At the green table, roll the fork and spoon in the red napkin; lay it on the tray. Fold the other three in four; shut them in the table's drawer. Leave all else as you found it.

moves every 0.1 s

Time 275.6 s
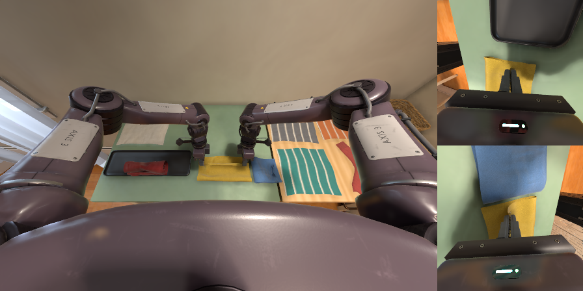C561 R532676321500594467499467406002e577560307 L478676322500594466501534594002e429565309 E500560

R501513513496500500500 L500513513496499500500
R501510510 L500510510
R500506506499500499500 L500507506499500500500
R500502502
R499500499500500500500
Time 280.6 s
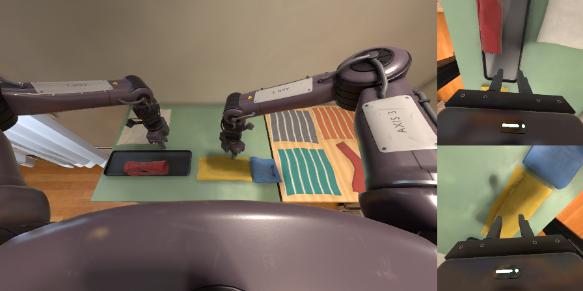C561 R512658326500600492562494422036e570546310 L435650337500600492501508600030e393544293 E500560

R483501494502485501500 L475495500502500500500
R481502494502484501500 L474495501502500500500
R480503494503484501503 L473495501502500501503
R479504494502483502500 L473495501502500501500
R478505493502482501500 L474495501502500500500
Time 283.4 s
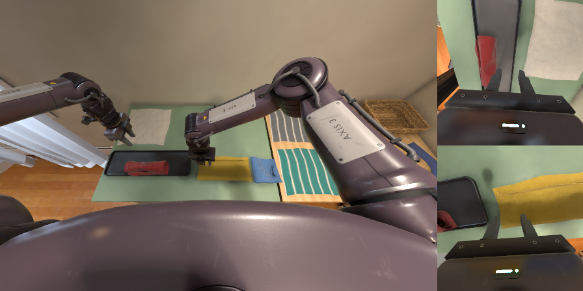C561 R482666319500600500600500492045e542551310 L399646340500600500501500600037e379543276 E500560

R507501499500500500514
R515503499500500500527
R525505499
R533507499500499500539
R539510500
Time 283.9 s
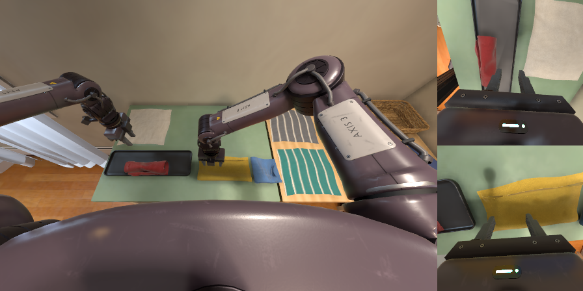C561 R494669319500600500600500493075e550551311 L399646340500600500501500600037e379543276 E500560

R541512500500499500530
R540512500e536513499
R536512500500499501514e540521496
R530512501500498500500e531519495
R522511501e520516495
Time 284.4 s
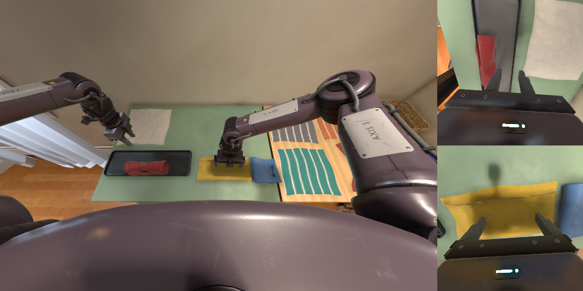C561 R513675319500600500600500495110e568557310 L399645340500600500501500600037e378543275 E500560

R512511502500499500500e511515496
R506511504500499500500e505513497
R503510505e500512498
R503507506501499500500e501509498
R502504508
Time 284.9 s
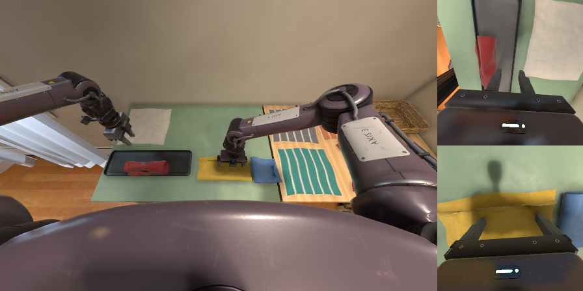C561 R516681322500600500600500497110e572564308 L399645340500600500501500600037e378543275 E500560

R502501509500500500500
R500499510
R500499511
R500500509
R501500507
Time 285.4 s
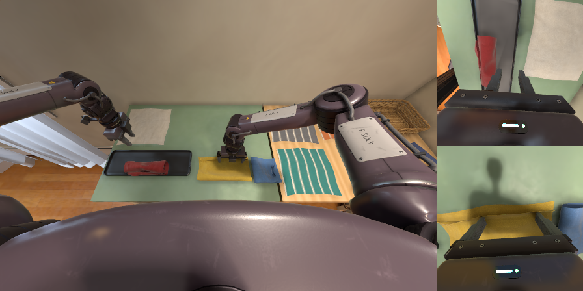C561 R516681328500600500600500497110e571564309 L399645340500600500501500600037e378543275 E500560

R501501505
R501502504
R501503502
R501502501
hold
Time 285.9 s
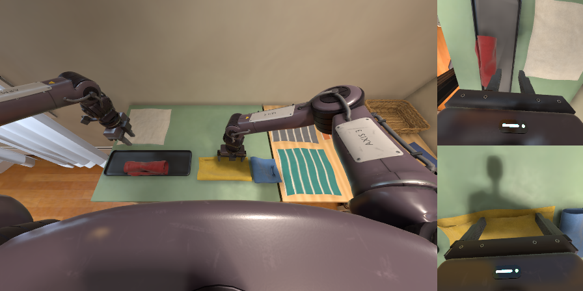C561 R516682330500600500600500497110e569565309 L399645340500600500501500600037e378543275 E500560

R501499499
R500493499
R499486499
R498483499
R496484498
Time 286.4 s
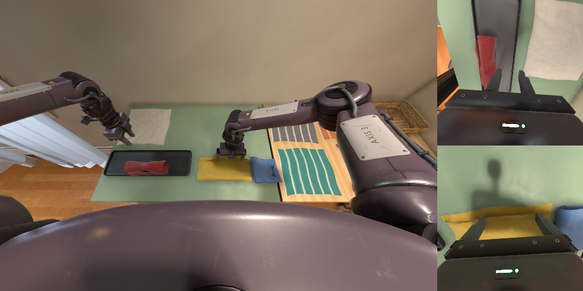C561 R515677330500600500600500497110e570562309 L399645340500600500501500600037e378543275 E500560

R488488493
R479491489
R476493487
R478495487
R487497491
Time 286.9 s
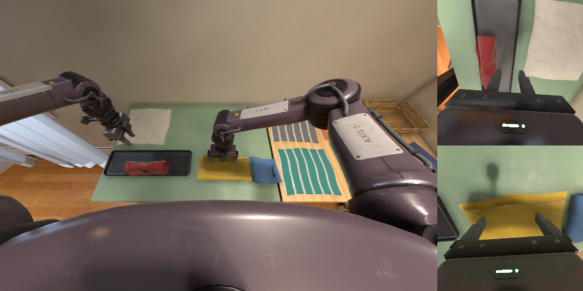C561 R504673325500600500600500497110e565562310 L399645340500600500501500600037e379543275 E500560

hold
R501499499
hold
R500500499
R495504496
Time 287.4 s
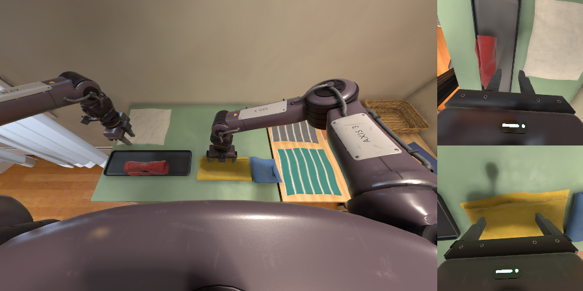C561 R503673324500600500600500497110e564562310 L399645340500600500501500600037e378543275 E500560

R490508492
R488511490
R489513491
R492511495
R496508499
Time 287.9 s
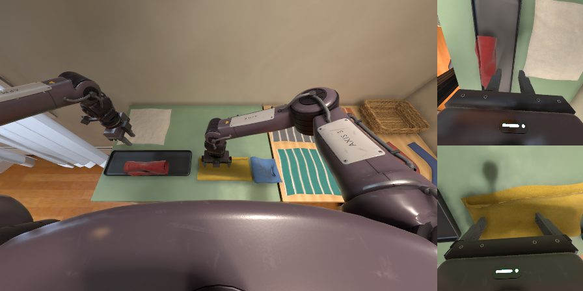C561 R497679321500600500600500497110e558567310 L399645340500600500501500600037e379543275 E500560

R499505503
R500503503
R500502505
R500501508
R501500510
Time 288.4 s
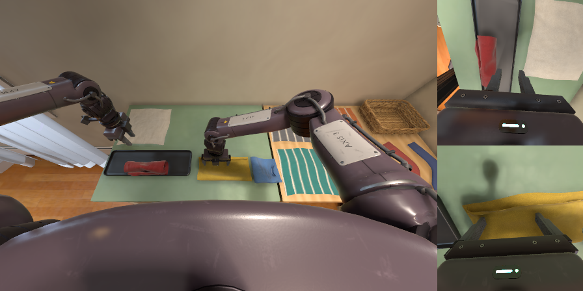C561 R497681325500600500600500497110e556568309 L399645340500600500501500600037e379543275 E500560

R501499511e495497500
R501499510e492496501
R501500508e494500500
R501501505
R501502504
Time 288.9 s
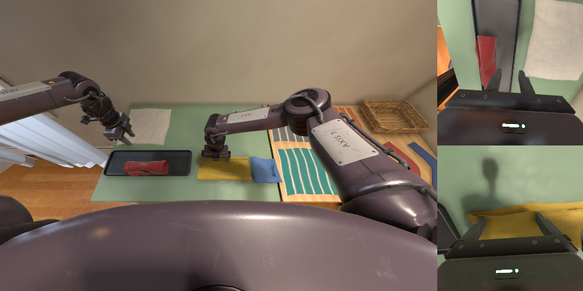C561 R497681330500600500600500497110e554567309 L399645340500600500501500600037e379543275 E500560

R501502502
R501502500
R501501500
R501499499
R500493499
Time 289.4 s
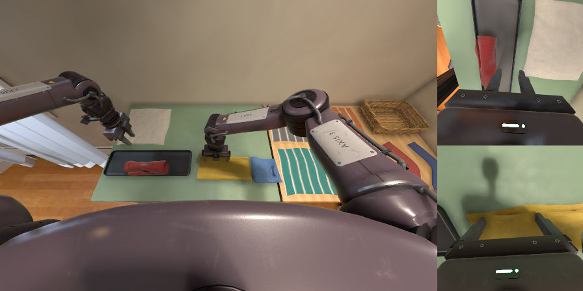C561 R497682330500600500600500497110e553568309 L399645340500600500501500600037e379543275 E500560

R500486500
R500483500
R500483498500500500485
R497487496
R493492495500500500470
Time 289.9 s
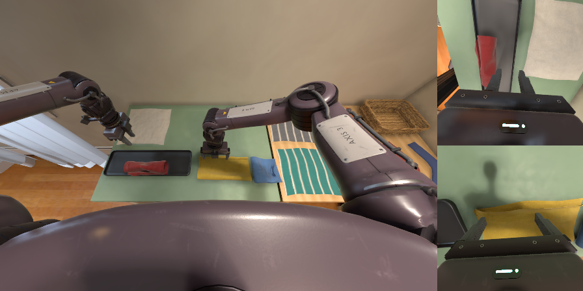C561 R495674330500600500600500497101e555564310 L399645340500600500501500600037e378543275 E500560

R489494492
R486494489500500500475
R483497486
R481502484500500500489
R479504483
